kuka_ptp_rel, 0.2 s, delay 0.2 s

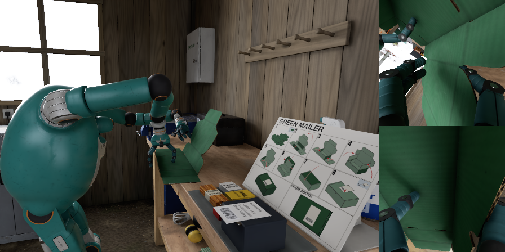R joints 111 41 -101 109 89 -58 -83, 421 -16 13, 12 10 -99, -99 11 -11, 93, tips 0 -51 145, 12 60 147, -12 59 147. L joints 64 44 -35 70 114 -69 -120, 583 78 90, 5 -87 -50, 80 34 -50, 58, tips 0 38 145, 12 -37 147, -12 -37 146. Torso joints 468. Base. Camera 187 -1156 375, 31 94 -16, 95 -31 1

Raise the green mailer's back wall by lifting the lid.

R: GRIP(88.8)
R: SET_thumb({thumb_x 0.0, thumb_y 1.6, thumb_z -0.2})
L: PTP_REL {A1 -3.86, A2 0.69, A3 2.32, A4 4.35, A5 -1.60, A6 0.42, A7 -12.35}
L: GRIP(55.5)
